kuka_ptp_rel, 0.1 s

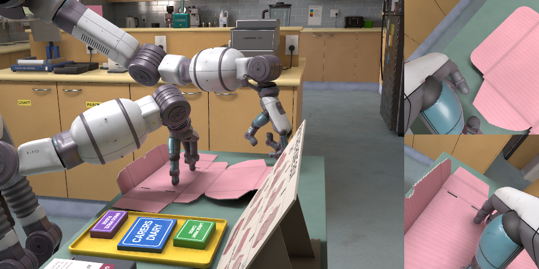R joints 30 17 -23 101 50 -83 -46, 589 -43 807, 0 0 -100, 25 97 0, 68, tips 21 -2 153, 21 118 154, 8 54 93. L joints 65 13 -44 59 44 -82 2, 811 70 838, -40 12 -91, -80 43 41, 29, tips 24 -24 133, 25 -92 135, 8 -54 93. Torso joints 539. Base. Camera 820 -1329 1269, -13 96 -26, 99 13 -2

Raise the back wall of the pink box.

R: PTP_REL {A1 -1.42, A2 0.33, A3 1.58, A4 1.35, A5 -0.32, A6 0.53, A7 2.62}
R: GRIP(59.1)
R: SET_thumb({thumb_x 0.0, thumb_y -1.3, thumb_z -0.1})
L: PTP_REL {A1 0.71, A2 -0.88, A3 -0.42, A4 -2.94, A5 0.96, A6 0.57, A7 -4.26}
L: GRIP(28.7)
